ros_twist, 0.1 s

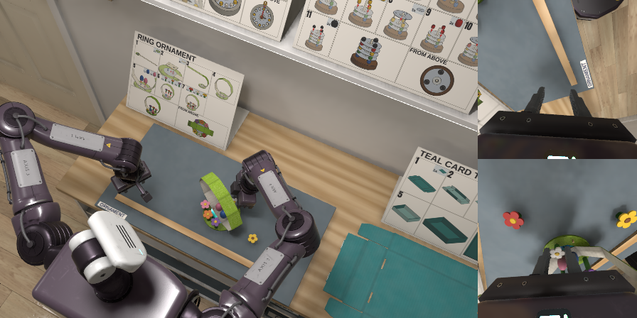R 528 -26 851, -17 30 -94, -86 -51 0, 29. L 403 272 926, 13 22 -97, -86 50 -1, 50. Base. Camera -80 -370 2398, 43 23 -87, 46 -89 -1

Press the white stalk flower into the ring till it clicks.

right_twist: {linear: {x: 0.000, y: -0.002, z: -0.010}, angular: {x: 0.00, y: 0.00, z: 0.00}}
right_gripper: {position: 0.000}
left_twist: {linear: {x: 0.000, y: 0.000, z: 0.000}, angular: {x: 0.00, y: 0.00, z: 0.00}}
left_gripper: {position: 0.050}
cmd_vel: {linear: {x: 0.000, y: 0.000}, angular: {z: 0.00}}
